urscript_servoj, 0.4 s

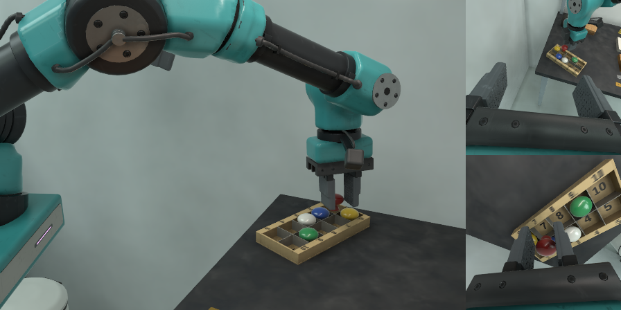R joints -17 58 64 151 -65 104, 718 19 72, 6 -10 -99, -96 -28 -3, 29. L joints -26 -6 142 51 -32 117, 426 191 283, 92 -12 -36, -17 -98 -9, 94. Camera 601 -788 455, -7 93 -36, 100 7 -1
servoj([-0.2922, 1.0171, 1.1187, 2.6386, -1.1338, 1.8155]) # right
rq_move(175) # right
servoj([-0.4546, -0.1059, 2.4823, 0.8973, -0.5564, 2.0447]) # left
rq_move(0) # left

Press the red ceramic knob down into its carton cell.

servoj([-0.2785, 1.0549, 1.0574, 2.6918, -1.1925, 1.8372]) # right
rq_move(183) # right
servoj([-0.4541, -0.1058, 2.4822, 0.8959, -0.5557, 2.0457]) # left
